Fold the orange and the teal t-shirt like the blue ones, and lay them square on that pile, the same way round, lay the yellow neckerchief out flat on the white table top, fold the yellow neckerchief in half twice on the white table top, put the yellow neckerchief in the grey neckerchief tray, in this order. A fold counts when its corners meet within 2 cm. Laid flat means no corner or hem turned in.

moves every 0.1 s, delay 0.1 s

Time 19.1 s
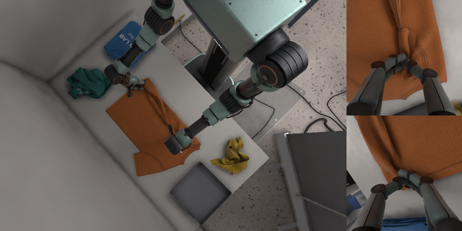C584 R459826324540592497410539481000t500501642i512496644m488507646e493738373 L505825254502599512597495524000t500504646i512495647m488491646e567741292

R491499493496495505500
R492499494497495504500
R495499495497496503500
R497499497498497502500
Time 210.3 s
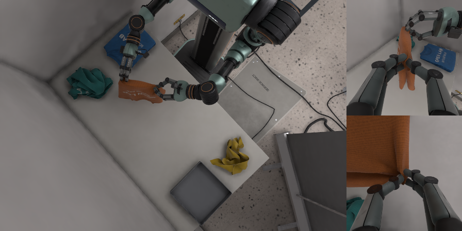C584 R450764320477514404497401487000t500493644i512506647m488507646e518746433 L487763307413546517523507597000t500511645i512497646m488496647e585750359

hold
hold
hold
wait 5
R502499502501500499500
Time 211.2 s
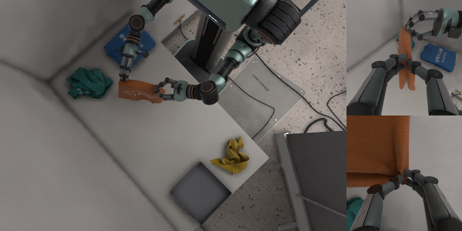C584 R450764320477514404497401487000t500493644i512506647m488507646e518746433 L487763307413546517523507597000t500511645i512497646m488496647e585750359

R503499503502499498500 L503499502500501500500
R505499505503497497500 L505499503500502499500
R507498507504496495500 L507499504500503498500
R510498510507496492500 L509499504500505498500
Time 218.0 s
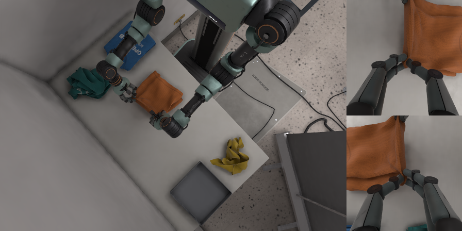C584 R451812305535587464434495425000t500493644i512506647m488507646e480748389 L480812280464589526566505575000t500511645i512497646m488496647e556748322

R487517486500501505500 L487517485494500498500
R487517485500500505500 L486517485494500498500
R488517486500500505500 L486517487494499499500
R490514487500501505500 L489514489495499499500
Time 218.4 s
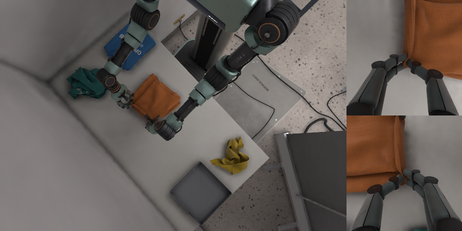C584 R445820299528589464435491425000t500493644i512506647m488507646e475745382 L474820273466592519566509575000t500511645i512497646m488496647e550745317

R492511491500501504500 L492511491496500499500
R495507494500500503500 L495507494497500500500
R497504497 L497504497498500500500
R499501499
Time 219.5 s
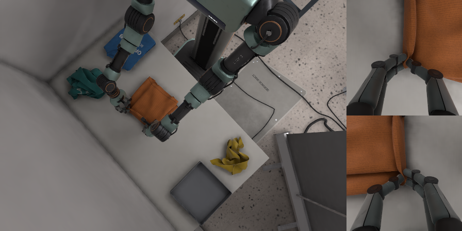C584 R442825295524590464435488425000t500493644i512506647m488507646e470740375 L470825269467593514566512574000t500511645i512497646m488495647e544740311

Rt500484502i500514500m500513501 Lt500512501i500483500m500484500
Rt500487502i500511501 Lt500511501i500487500
R501499501t500494502i500504501m500504501 Lt500508501i500495500m500496500
Rt500497501m500501500 Li500500501
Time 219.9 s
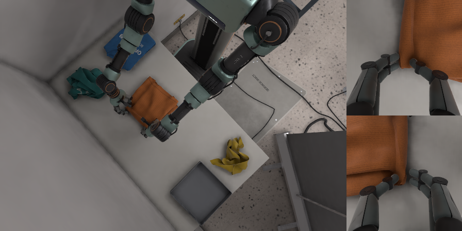C584 R441825294524590464435488425024t500478645i512520646m488520646e470740375 L470825269467593514566512574024t500521645i512480646m488480646e544740311

Rt500500501i500499500m500499500 Li500502500
Lt500501500i500502500m500501500
Rt500501500
Lt500499500
Rt500501500 Lt500498500
hold
R501497501t500501500 L500497501t500498500
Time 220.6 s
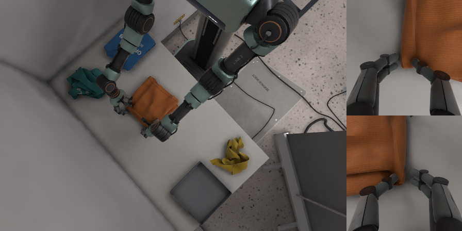C584 R441825294524590464435488425025t500478646i512520646m488520646e470740375 L471825269467593514566512574027t500524646i512480647m488480646e544740311

R501494501 L500494501t500498500
R501488501t500501499 L501489501
R502481502 L503482502
R505478506499500500500 L507478506499500502500
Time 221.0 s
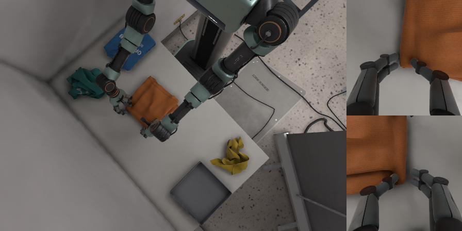C584 R441822295524590464435488425024t500479646i512520646m488520646e471741376 L470822269467593514566512574025t500522646i512480647m488480646e545741312

R510479513497500499500 L514477512498500506500
R515483520495499498500 L523481520498501508500
R518488525495499497500 L529486524498501508500
R519493527495499497500 L531491526498501507500
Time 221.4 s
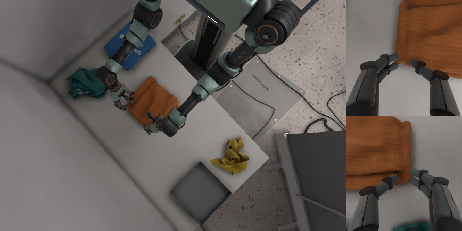C584 R446814300525588460435485426024t500479645i512520646m488520646e478746384 L477813275460591512565519574025t500521646i512480647m488480646e554747323

R518496527496499497500 L531494527498501507500
R519497528496499498500 L531496527498501507500
R520497528496499498500 L531497527498501507500
R522499529496499498500 L531499528499501506500
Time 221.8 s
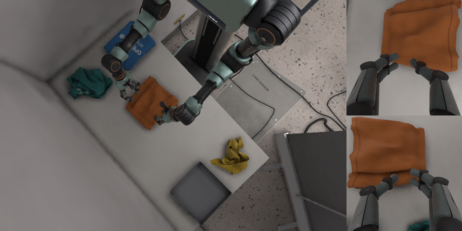C584 R453812311529585455435483426024t500479645i512520646m488520646e486751396 L489811285451587510563528572025t500521646i512480647m488480646e569752337

R523502530497499498500 L531502529499501505500
R523506529498500499500 L528507528
R523512528 L525514527
R521515524 L520517524500500501500
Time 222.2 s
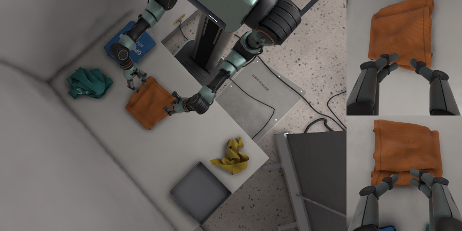C584 R463814323530583452435481426024t500479645i512520646m488520646e495753409 L501813297446584509562532571025t500521646i512480647m488480646e582752350

R517514519 L515517520
R512511514 L511514515
R508507509 L507509510
R504504505 L503504505
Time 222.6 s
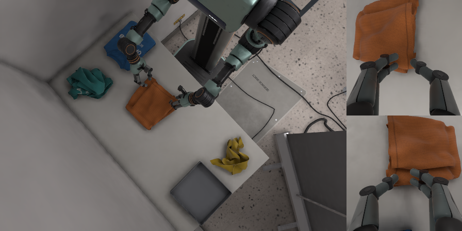C584 R469819330531582452435481426024t500479645i512520646m488520646e501752416 L507819304445583509562533571025t500521646i512480647m488480646e588750357

hold
L501500501
hold
hold
R501499501
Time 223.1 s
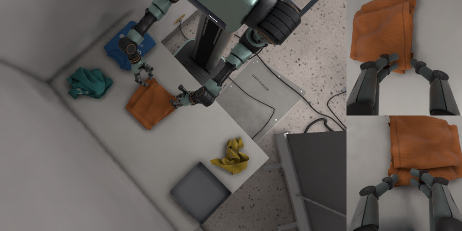C584 R469820331531582452435482426024t500479645i512520646m488520646e502752417 L507820305446583509562533571025t500521646i512480647m488480646e589750358

hold
L501499499
hold
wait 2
R501501501 L500501501
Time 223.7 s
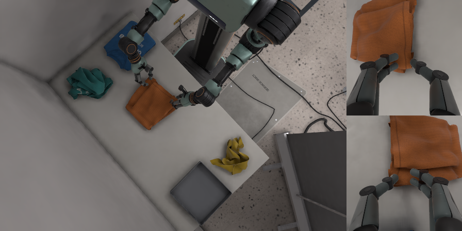C584 R470820331531582452435482426024t500479645i512520646m488520646e502752417 L507820305446583509562533571025t500521646i512480647m488480646e589750357

R501503501 L501503502
R502505502 L501506503501500499500
R502507503 L502509504
R502508503 L502510503501500499500
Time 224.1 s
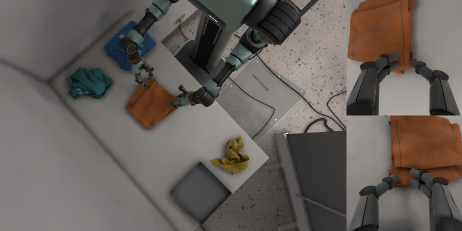C584 R470822331531582452435482426024t500479645i512520646m488520646e502752417 L507822305446584510562532571025t500521646i512480647m488480646e589750357

R502508503 L502509503
R502506503 L501506502
R502504502 L501504502
Rt500500501 L501502502
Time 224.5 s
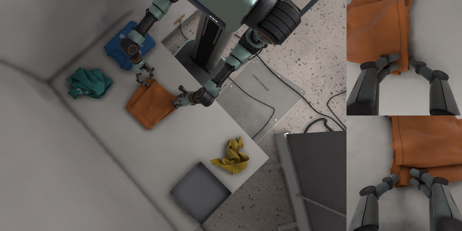C584 R470825332531582452435481426024t500479645i512520646m488520646e502752418 L508826306447584510563531572025t500521646i512480647m488480646e588750357

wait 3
Rt500499500
R501500501 L500500500
hold
R501501500t500498500 Lm500501500
hold
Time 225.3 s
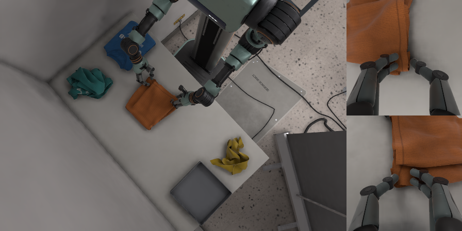C584 R471825332531582452435481426024t500479645i512520646m488520646e502752418 L508826306447584510563531572024t500521645i512480647m488480646e588750357

L500500501
Lm500501501
hold
Rt500499501
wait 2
Lm500500499
R501500501 L501500501
R503500503 L502500503t500501500
R506501506m500501500 L505501506
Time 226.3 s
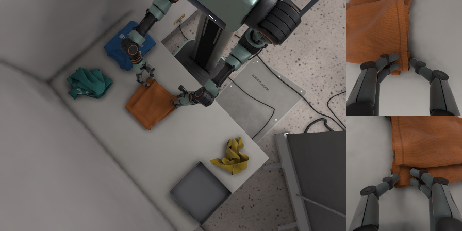C584 R471826332531582452435482426024t500479646i512520646m488520646e502752417 L508826307447584510563531572024t500521645i512480647m488480647e588750357

R510501510t500498500 L509501511
R512500512 L511502514
R513501513 L511502515t500503501
R513501513m500499500 L511503515
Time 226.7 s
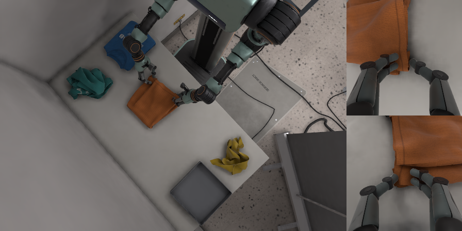C584 R474826336531582452435482426026t500478646i512520646m488522647e505752420 L511826310447584510563531572022t500519645i512480647m488480647e590749360

R513501512m500498500 L512503514t500505502
R513502512t500501500m500499500 L512504514501500499500
R512502512t500505499i500497499m500496499 L512504515t500507502
R513502513t500508497i500494498m500493498 L512504515t500508503m500502500
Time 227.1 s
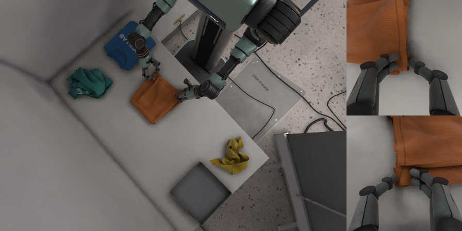C584 R479826341530582452435481426027t500478646i512520646m488522647e510750425 L515827315447584510562531572020t500517644i512480647m488479647e594747365

R513502513t500509497i500493498m500491498 L513505516t500509503
R513502514t500506498i500495499m500492498 L513505516t500511503
R513503513t500502500i500499500m500495499 L513505516m500503499
R513503513t500499501 L513506516t500513504
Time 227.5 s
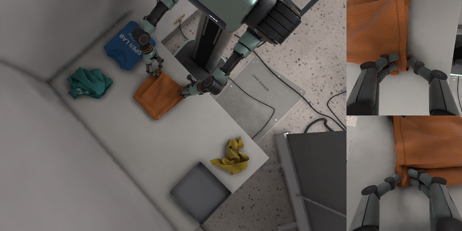C584 R484826346530582452435481426015t500486643i512515645m488520646e515748429 L519827321447584510562531572020t500516644i512480647m488479647e597744369

R513503513t500498501i500501501m500497500 L513506516t500514504
R512503513t500498501i500502501m500498500 L513506515t500516504m500503499
R509503509t500497501 L510506511t500517505
R506503505 L507506508t500518505
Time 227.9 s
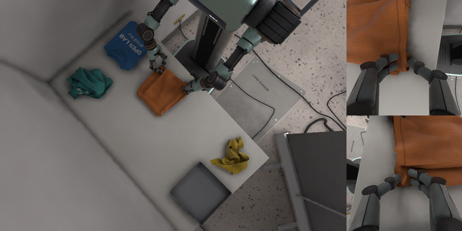C584 R488827351530582452435480427017t500484644i512516646m488521646e519746433 L523827326446584510562531572019t500516643i512480647m488480646e599741373

R503503502m500497500 Lt500519505m500503500
Ri500501500 Lt500520505
Lt500521505
Lt500521505
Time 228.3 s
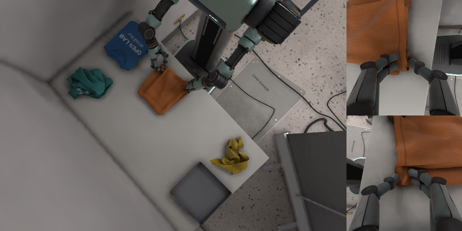C584 R489827352530582452435480427020t500482645i512517646m488522646e520745433 L524827327446584510562531572020t500517644i512480647m488481647e600741374

Rm500497500 Lt500522505
R501503501502500498500t500498501i500501501 Lt500503503i500505500m500506500
R501502502504500496500t500496501i500503501m500499501 L502507503t500499502m500505500
R501501502506499494500t500494501i500506501m500501501 L502506503t500498502i500505500m500505500
R501500502507499494500t500494500i500506500m500501500 L501505501t500498501i500505500m500502499
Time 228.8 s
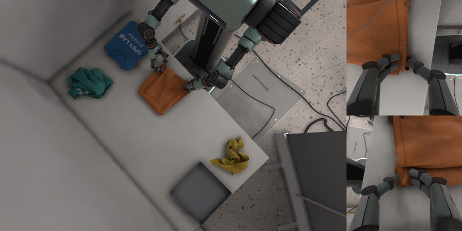C584 R490826352532583454435484426024t500480645i512519647m488523647e519746433 L524827327447584510562531572015t500514644i512483647m488481647e600741374

R501500502507500494500 L500505500t500498501i500505500m500502499
R501500501507500494500 L499504499t500497501i500505500
R500500501506500495500 Li500505500m500502499
L499503499t500497501i500505500m500501500
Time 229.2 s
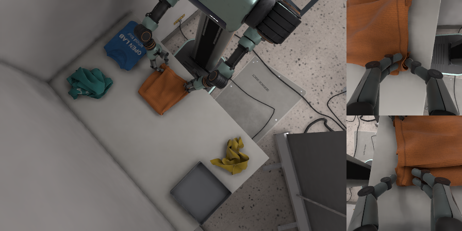C584 R490826353538584461434495425032t500475645i512524647m488525647e517747431 L524827327447584510562531572009t500510645i512488647m488480647e600741374

Rm500498500 Lt500496501i500506500
Li500506499m500500501
R500502500m500497500 Lt500495500i500507499
Lt500494500i500507499
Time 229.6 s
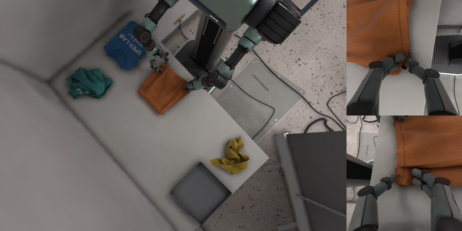C584 R490825353539584462434497425032t500475645i512524647m488525647e516747430 L524827327447584510563531572004t500507646i512492648m488480647e600741374

Li500507499
Lt500493497i500507497m500505499
Lt500482490i500517492m500515496
Lt500473482i500526486m500523491
Lt500471480i500528485m500524490
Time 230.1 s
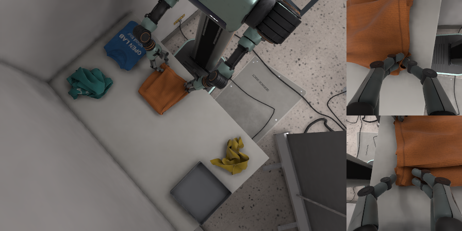C584 R490825353539584462434497425032t500475645i512524647m488524646e516747430 L524827327447584510562531572000t500504646i512492648m488482646e600741374

Rm500498500 Lt500474482
Lm500518492
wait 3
Rt500504500i500495500m500495500
R500502500
Rt500504500i500495500
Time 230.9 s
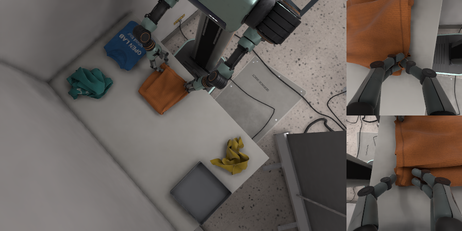C584 R490826353539584462434497425031t500476645i512523647m488523646e516747430 L524827327447584510562531572000t500500644i512492648m488487645e600741374

Rt500504500i500495500m500496500
Rt500504500i500495500m500496500
Rt500504500i500495500
Rt500504500i500495500m500496500
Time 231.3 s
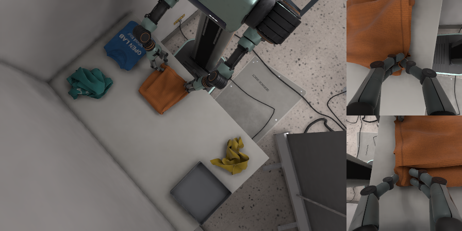C584 R490826353539584462434497425021t500481645i512517647m488520646e516747430 L524827327447584510562531572000t500500644i512492648m488487645e600741374

Rt500504500i500495500
Rt500504500i500495500m500496501
Rt500505500i500495500m500501501
Rt500505500i500494500
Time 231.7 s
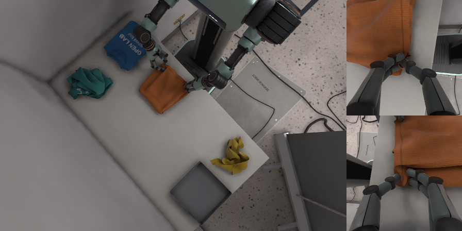C584 R490826353539584462434497425013t500485645i512512647m488518646e516747430 L524827327447584510562531572000t500500644i512492648m488487645e600741374

Rt500505500i500494500
Rt500505500i500494499m500501500
Rt500506499i500493499
Rt500507499i500493499
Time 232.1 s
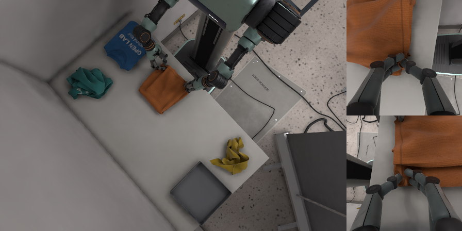C584 R490825353539584462434497425008t500488646i512508648m488518646e516747430 L524827327447584510562531572000t500500644i512492648m488487645e600741374

Rt500502499i500493499
Rt500508496i500493496m500496499
Rt500519490i500484491m500487496
Rt500529483i500477486m500479492
Rt500529482i500475486m500478491
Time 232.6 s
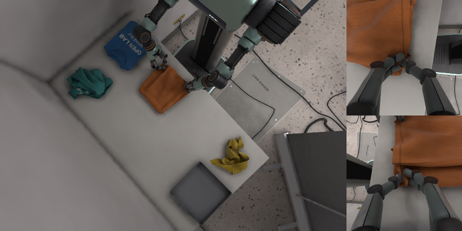C584 R490826353540584462434497425004t500491646i512506647m488517646e516747430 L524827327447584510562531572000t500500644i512492648m488487645e600741374

hold
Rm500482492
R499501499
hold
R499501499
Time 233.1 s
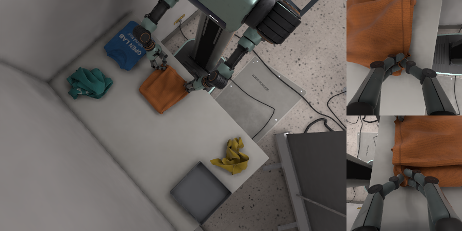C584 R490826353540584462434497425001t500492645i512507647m488514645e516748430 L524827327447584510562531572000t500500644i512493648m488487645e600741374

R499501499
hold
R499501499
hold
R498501498
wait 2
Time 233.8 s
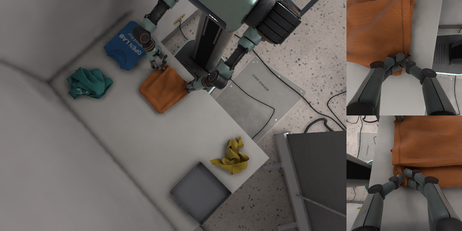C584 R490826352540584462434498425001t500492645i512507647m488513645e516748429 L524827327447584510562531572000t500500644i512493648m488487645e600741374

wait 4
R499500499 L501501501
R498498500 L500499500502501499500
R497494500499500501500 L499496498504501498500
R495491500 L498491496505500497500
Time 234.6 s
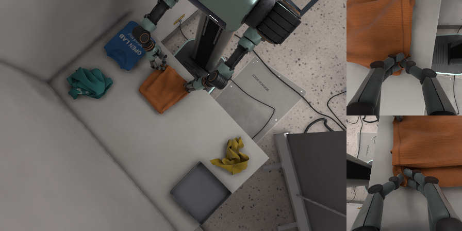C584 R489825353540584462434498425001t500492645i512507647m488513645e515748429 L524827327447584512563529572000t500500644i512493648m488487644e600741374

R494487500499500501500 L498486495507500497500
R493484500499500501500 L498483495508500496500t500480487i500523488m500513495
R493482501498500501500 L497481494509501496500t500485491i500518491m500509497
R494482501 L497481494509501496500t500489494i500515493m500505498
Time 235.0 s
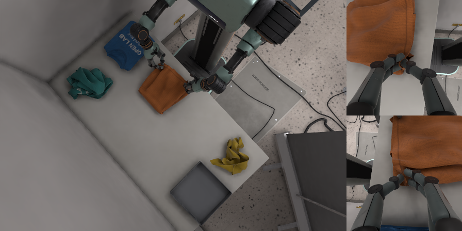C584 R487820352538584461434495425001t500492645i512507647m488513645e515747431 L523821325452585520564519574000t500500644i512493648m488488645e599743371

R495485501499500501500 L497484494508501496500
R495488501 L498488496506500497500m500506498
R497492501 L499492497504500498500
R498495501499500500500 L500495499
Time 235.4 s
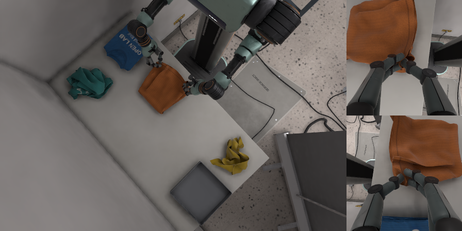C584 R485814353537584460434494425001t500492645i512507647m488513645e515747433 L522815323456585529565509575000t500501644i512492648m488487645e598746365

hold
hold
R500499500 L500499501
hold
hold
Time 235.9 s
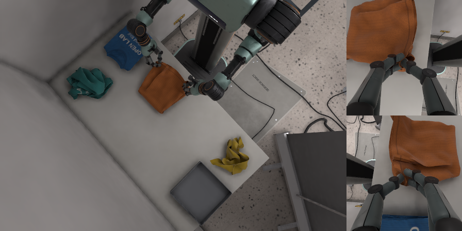C584 R484813353537583459434493425001t500492645i512507647m488513645e514747434 L522814323456585530566507575000t500501644i512492648m488487645e598746364

L500500500
hold
L499500500
hold
L500500500
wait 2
R501501500
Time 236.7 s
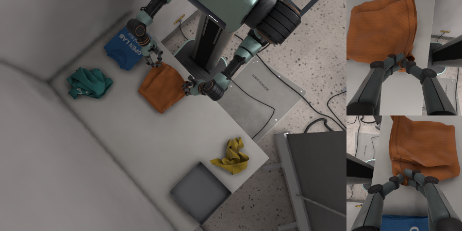C584 R484813353537583459434493425001t500492645i512507647m488513645e514747434 L522814323456585530566507575000t500501644i512492648m488487645e597746364

R502503500500500501500 L500499500
R504506501499500501500
R506509502498500501500 L501498499
R508514502497500501500 L501497498
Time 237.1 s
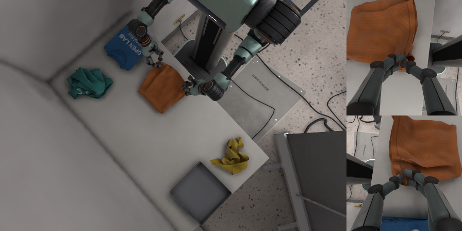C584 R485815353537583459434492425001t500492645i512507647m488513645e515747434 L522814323456585530566507575000t500501644i512492648m488487645e597746364

R509516502497500502500 L501497498
R509515502497500502500 L501497499
R507512502 L501498499
R504507501498500501500 L500498499
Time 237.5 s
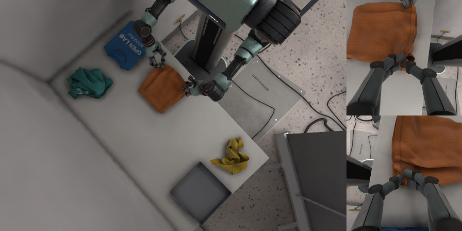C584 R488821354535582455435487426000t500492645i512507647m488513645e518746435 L522813322456585530566507575000t500501644i512492648m488487645e598746363

R503504500
R502502500
hold
R500500501
